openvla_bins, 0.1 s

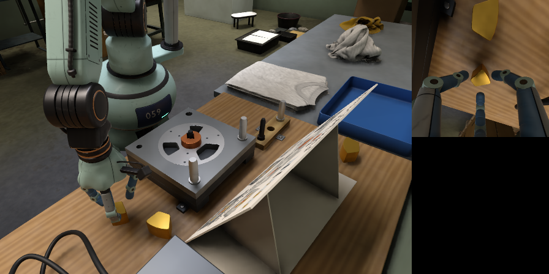R -196 145 591, 3 78 63, -69 47 -55, 49, tips 0 -33 146, 28 16 147, -28 16 147. Base. Camera 533, -3 -78 -62

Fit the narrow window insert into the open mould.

128 132 131 128 128 128 72 128 128 128 128 128 128 128 128 128 128 128 128
